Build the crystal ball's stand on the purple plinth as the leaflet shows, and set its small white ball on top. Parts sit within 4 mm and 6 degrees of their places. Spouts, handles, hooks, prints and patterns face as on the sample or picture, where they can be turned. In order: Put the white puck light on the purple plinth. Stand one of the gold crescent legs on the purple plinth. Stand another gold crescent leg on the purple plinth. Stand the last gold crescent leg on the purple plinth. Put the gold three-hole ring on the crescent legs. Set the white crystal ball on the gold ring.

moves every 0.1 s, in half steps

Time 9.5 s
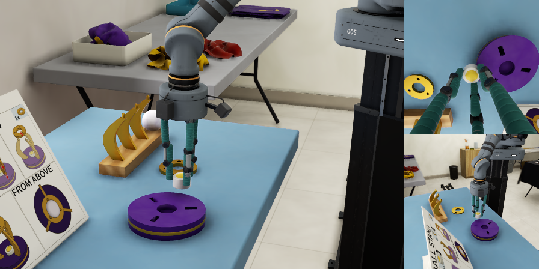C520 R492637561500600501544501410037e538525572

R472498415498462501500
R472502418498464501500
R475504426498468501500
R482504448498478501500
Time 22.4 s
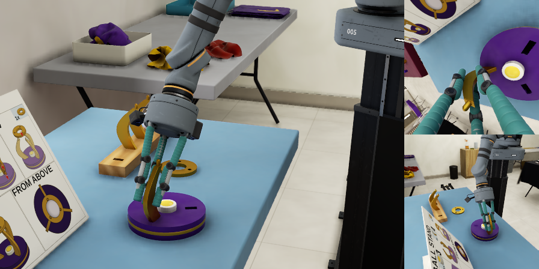C520 R478633527477581447484551585028e526523573

R501498502501500502510
R501488504
R503472508500500500517
R507450515499502498500
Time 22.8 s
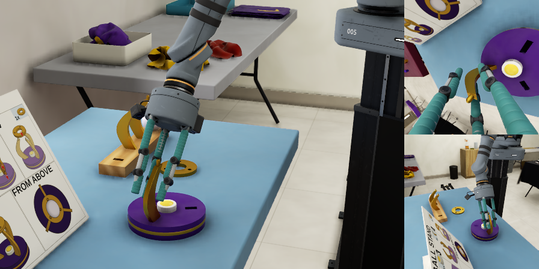C520 R479629528476581447484550585044e527520573

R508432524500506497500
R509424534502518499500
R506424543500528497500
R503434559502534496500
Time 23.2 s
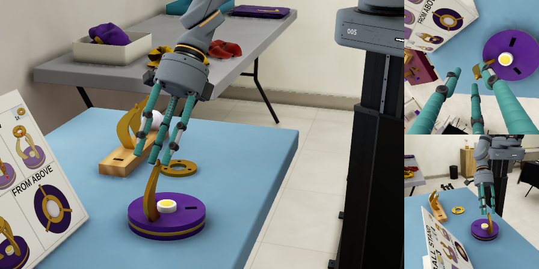C520 R480612536469582452498550587048e533504576

R497446574502536496500
R494458581502536496500
R492466587502536496500
R490474589502536496500
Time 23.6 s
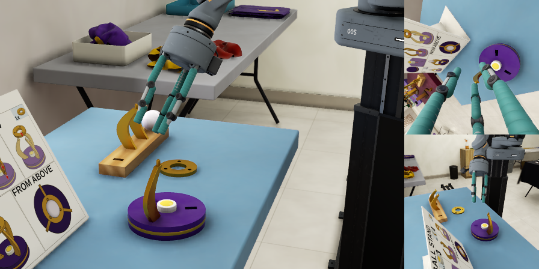C520 R479603554459583463523549584048e540493583

R489482593502536496500
R487488594502536496500
R487492594502538496500
R487498594502538496500
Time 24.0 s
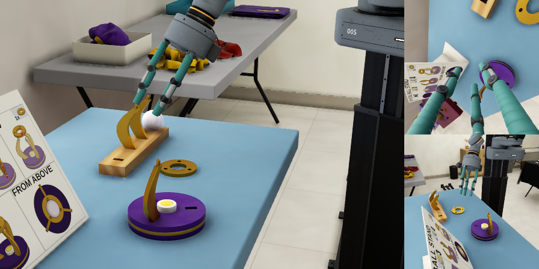C520 R476601575453585476547547575048e543488590

R484500594502536496500
R484502594502536496500
R484506594502536496500
R484508594503536498500
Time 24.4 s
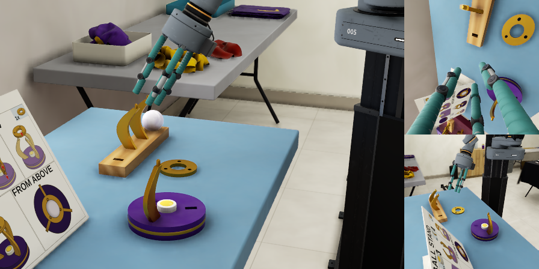C520 R473602596451586490567545560048e542488596

R484510591503536498500
R484512591502536496500
R484514591502536496500
R484516586503534498500
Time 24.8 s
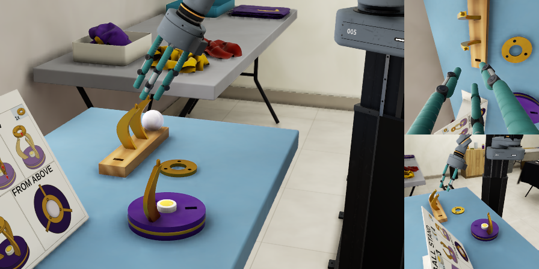C520 R470604613452588503580542542048e538491603

R483516576502532499500
R489514554502524499500
R490512533502514499500
R495506514
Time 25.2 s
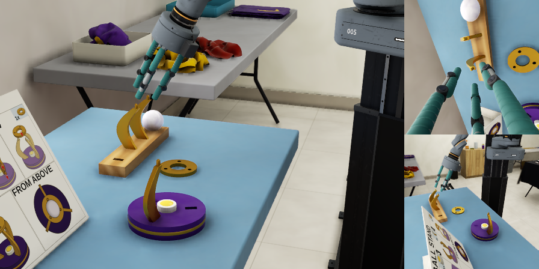C520 R467608626455588513587540527048e534494607

hold
hold
hold
R493512501
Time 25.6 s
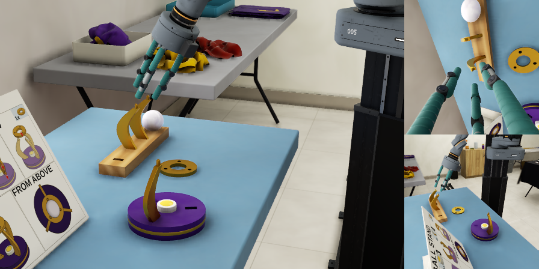C520 R467608626455588513587541527048e534495607

R487526503500502500500
R476546506
R469560509
R465568510
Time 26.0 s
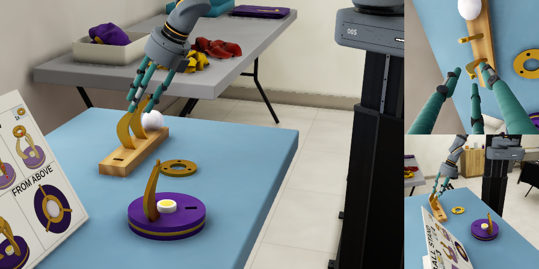C520 R462619628456589513588540526048e529504608

R463568508
R466562509
R471554508
R479538506
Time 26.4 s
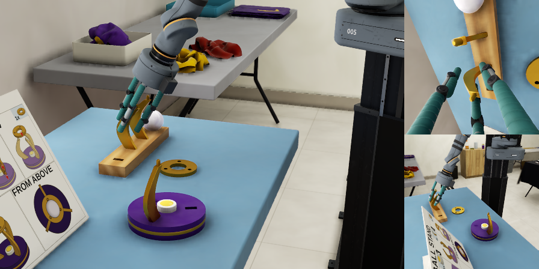C520 R456631630456589513588540526048e522518610

R485524504
R493510501
hold
R500500500
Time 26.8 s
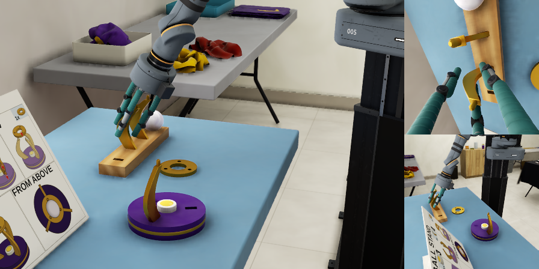C520 R454634630455588513588540526048e521521611

R500500500500500500460
R500500500500500500460
R500500500500500500460
R500500500500500500460
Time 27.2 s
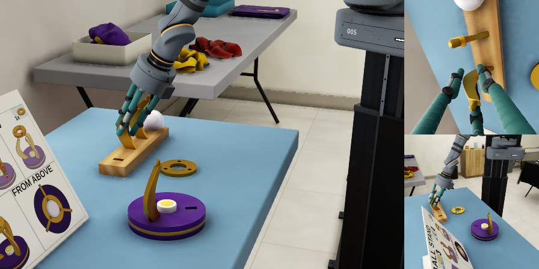C520 R454634630455588513588540526030e521521611

R500500500500500500465
hold
hold
hold
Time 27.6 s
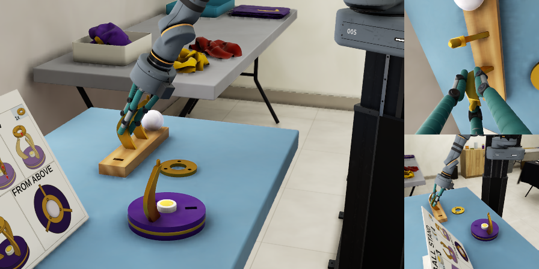C520 R454634630455588513588540526017e521521611

hold
hold
hold
hold
R499486498
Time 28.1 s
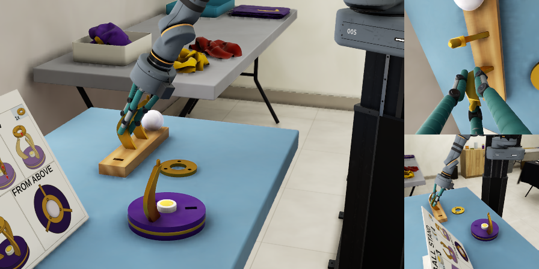C520 R454634630455588513588540526017e521521611

R499472498
R502462499
R502458496500502500500
R509468475500506500500
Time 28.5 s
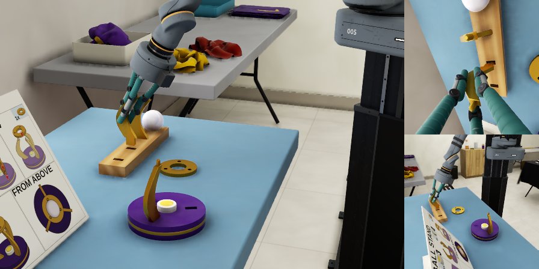C520 R454626629455588514588541525017e522514610

R516482449500512500500
R523490426501520502500
R528492409501524502500
R532496401500526500500
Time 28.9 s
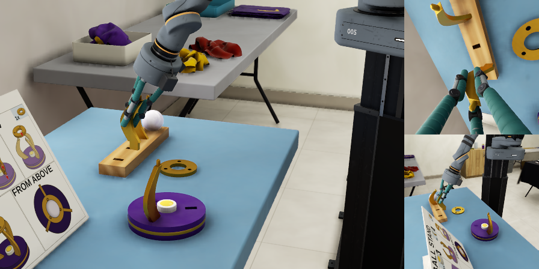C520 R459624612457588520590541512017e530514596

R532498401500526500500
R529500401500526500500
R529500401500526500500
R532502401500526500500
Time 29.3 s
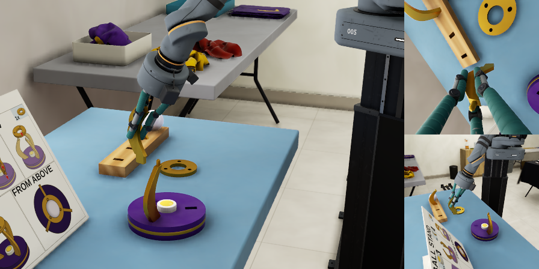C520 R466624590462588529591541493017e537518578

R532502401500526500500
R531504400500524500500
R531506403500524500500
R530508408500524500500
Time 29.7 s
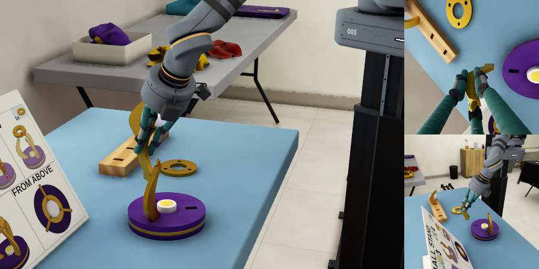C520 R473624569468588536588542476017e540522561

R526508416498522501500
R520508441498516501500
R511508466499508498500
R505504486
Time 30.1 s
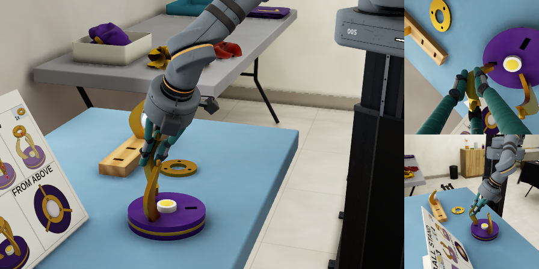C520 R477626557472588539585542468017e540527552

R501502494498500501500
hold
R502500499500500500500
hold
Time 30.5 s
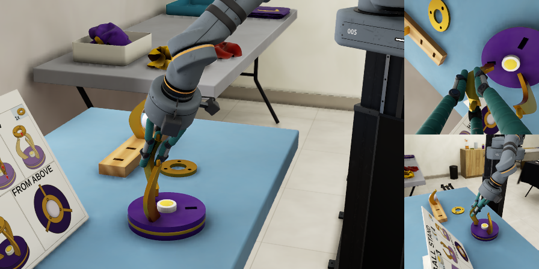C520 R477626557472588539585542467017e541528552

hold
R499504498
R500508497500498497500
R502510499
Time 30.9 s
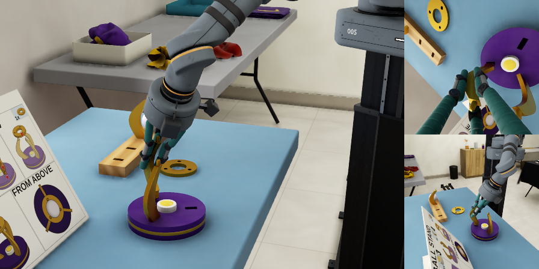C520 R477627556472588539585541468017e540528551

R498510501
R499512498
R499514498
R500518500
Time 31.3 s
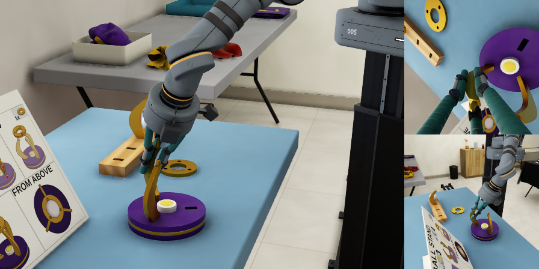C520 R477630557473588539586541468017e539531551

R500522500
R498524501
R498526501
R498522501
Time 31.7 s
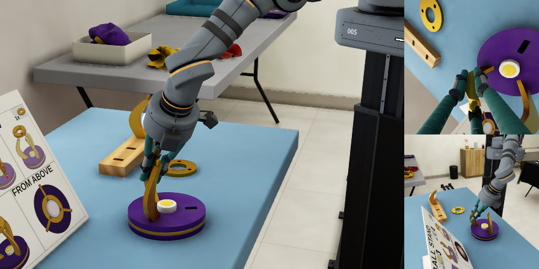C520 R477634557473588539586540468017e538534551

R498516501
hold
hold
R498510501
R499504498
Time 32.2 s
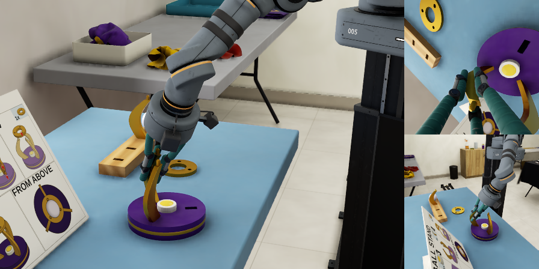C520 R477634557472588539585541468017e539534551

hold
hold
R500504500500500500511
hold
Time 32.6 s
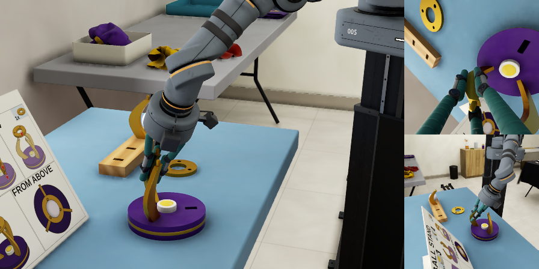C520 R477634557473588539586541468017e538534551

hold
hold
R502492499500500500510
R502480496
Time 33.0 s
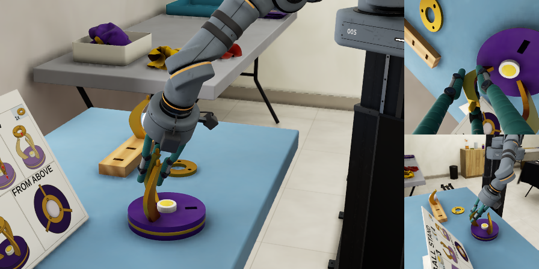C520 R477634556473588539586541468031e539534551

R505462494
R509446488
R508444497497502500510
R504454518496504498500
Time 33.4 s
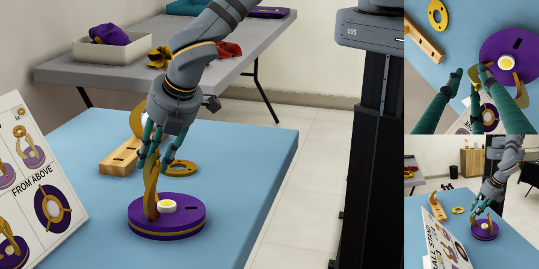C520 R478623555473588538585540467041e541525551

R496466546495506496500
R488472573491508495500e488464553
R484476591487510493500
R484480596487510493500
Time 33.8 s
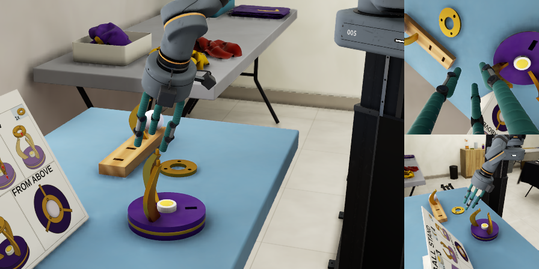C520 R477617566477591534585536461048e539516562

R482482600487510493500
R482486600487510493500
R482488600487510493500
R482490600487510493500
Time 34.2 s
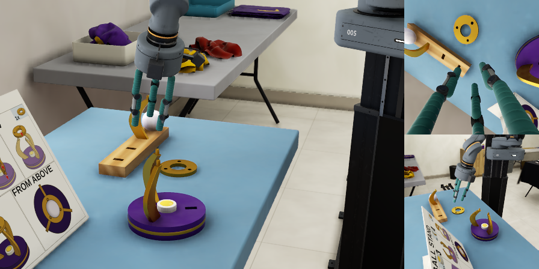C520 R473614588484595526583527452048e532508579

R482490600487510493500
R482492600488512494500
R482494600488512494500
R482494600487510493500
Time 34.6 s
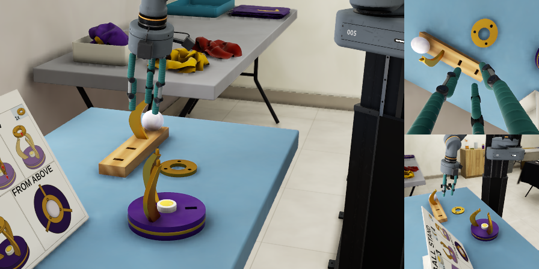C520 R469611613491598516579517441048e524506597

R481494599487510493500e468512583
R481496599487510493500e470514585
R484498596488510494500e468512586
R483500592486508495500e469516587
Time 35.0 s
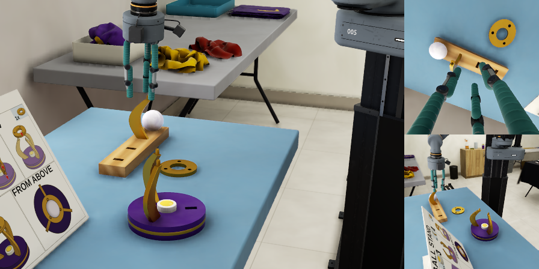C520 R465610635498600506575506434048e517508616

R487502574489506496500
R490502549493506498500
R494504522
R498502507
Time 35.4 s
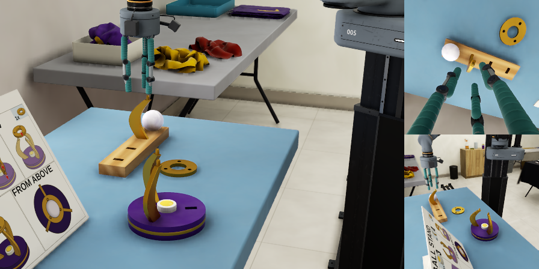C520 R463611646500600500573500431048e513511627

R498500501
hold
hold
R499512498500502500500
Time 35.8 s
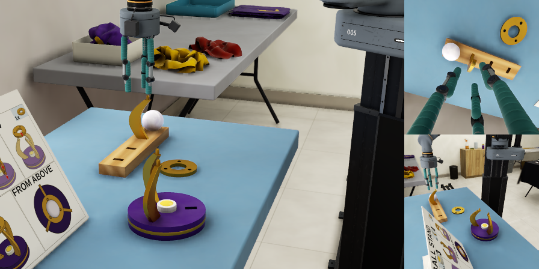C520 R462611647500600500573500431048e513512627

R496530498
R496552498
R497570500
R500572500
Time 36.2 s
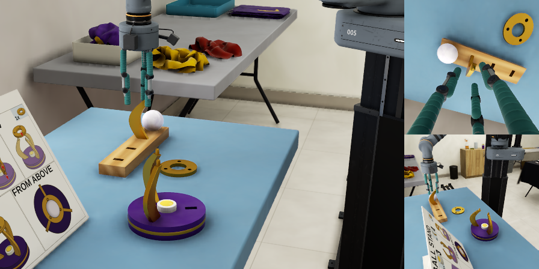C520 R462622646500600500572500430048e510519628

R500564500
R500546500
R500528500
R500514500
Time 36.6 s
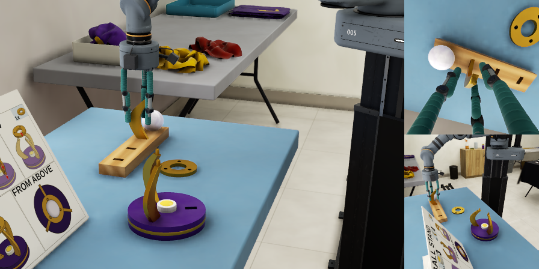C520 R462632646500600500572500430048e509526629

hold
hold
R498498501500500500460
R500500500500500500460
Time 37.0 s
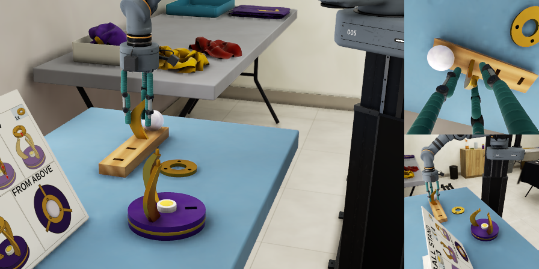C520 R462633646500600500572500430048e509527629

R500500500500500500460
hold
hold
R500500500500500500460
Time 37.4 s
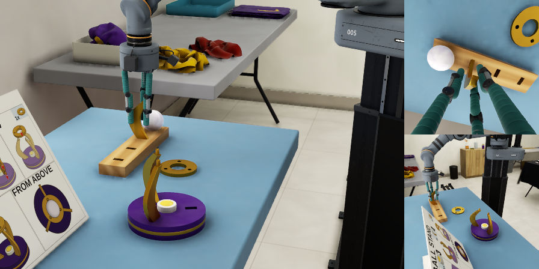C520 R462633646500600500572500430029e509527629

hold
hold
hold
hold
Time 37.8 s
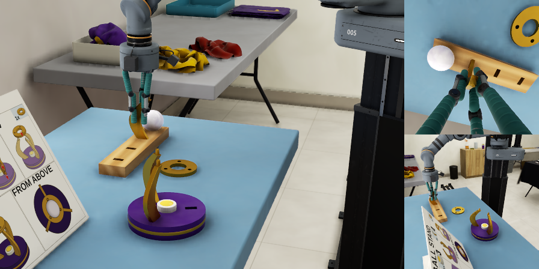C520 R462633646500600500572500430017e509527629

hold
hold
R500486500
R500470500
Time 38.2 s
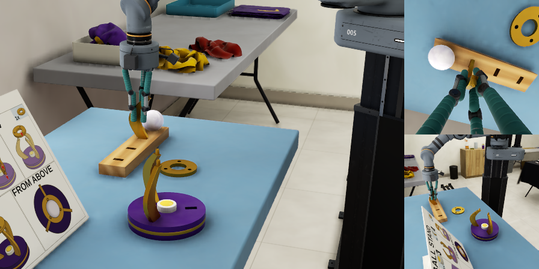C520 R462631646500600500572501430016e509526629

R502460499500502500500
R502460496500504500500
R506472485499514498500e513484485
R511486471499524498500
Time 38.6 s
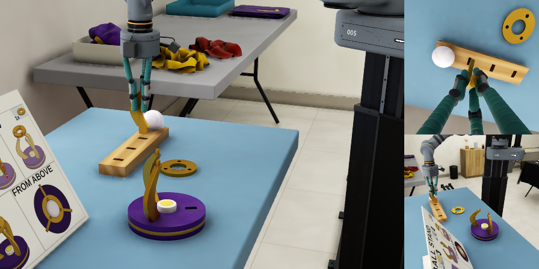C520 R463624644500600500566500425016e511520627

R515494461502530499500
R519496452502534499500
R519496452500538500500
R519496452500538500500
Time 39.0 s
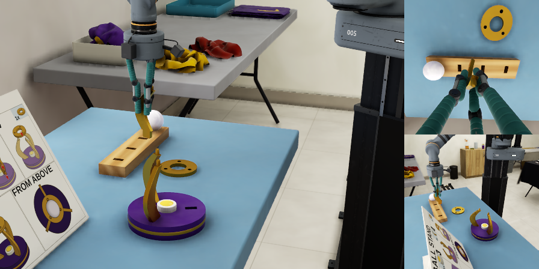C520 R467623634500600501544501410016e514518619

R519498452500538500500
R519500450500538500500
R517498451500536500500
R517498451502536499500
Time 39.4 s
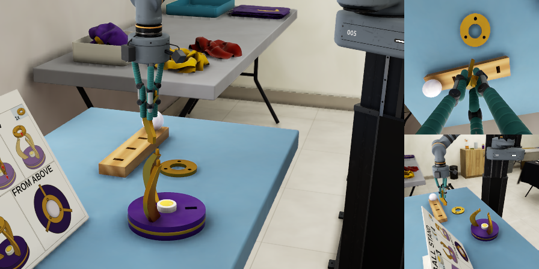C520 R470622624500600501520501402016e518516611

R517498451502538499500
R519498452500538500500
R520500451500538500500
R520500451500538500500
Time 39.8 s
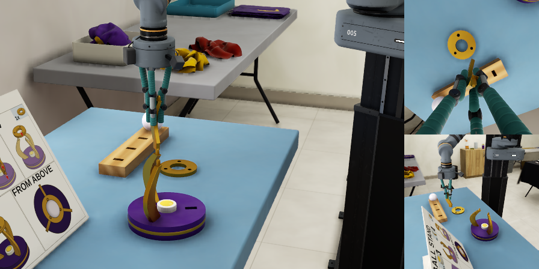C520 R475622612501600502488502401016e522515603

R517500451500538500500
R517500451499538498500
R517500451499536498500
R519500452500536500500
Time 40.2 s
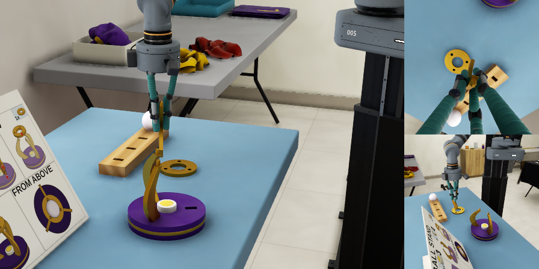C520 R478622602502600501460502408016e526515596

R520500451500538500500e525502468
R519500450500538500500
R517500451500538500500
R517500451500538500500
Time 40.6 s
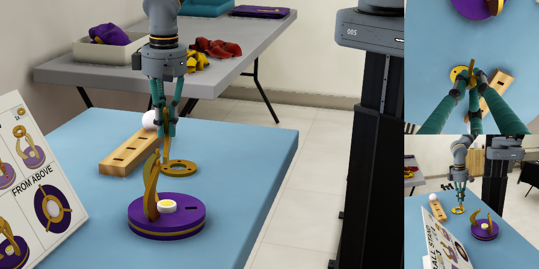C520 R482622592502600501438502422016e530515589

R519500452500538500500
R519500452500538500500
R517500451500538500500
R517500451500536500500
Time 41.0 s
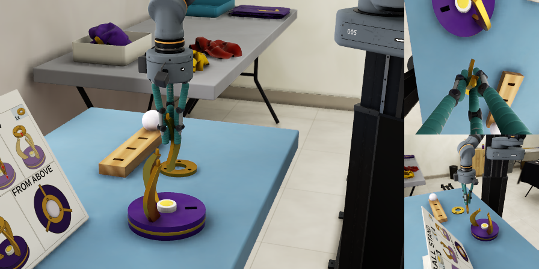C520 R487622580502600501416503446016e534515583

R519502450500536500500
R519502450500538500500
R517500451500538500500
R517500451500538500500
